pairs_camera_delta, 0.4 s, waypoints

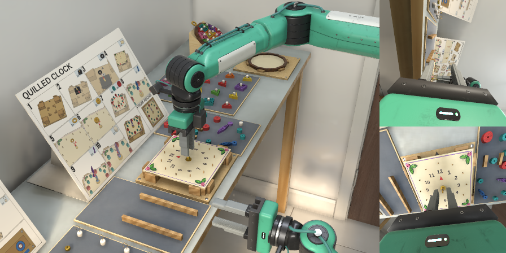R -6 53 1187, 2 83 56, 42 -51 75, 21. L 61 184 1004, -91 -21 36, -2 -83 -56, 44. Base. Camera 768, -3 -83 -55

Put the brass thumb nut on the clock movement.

R: position x=-3 y=-37 z=+11 rotation rx=-0.4 ry=-9.2 rz=-6.4 grip=+11 | L: position x=+0 y=+0 z=+0 rotation rx=-0.1 ry=+0.0 rz=+0.0 | base forward=+0 left=+0 turn_left=+0.0
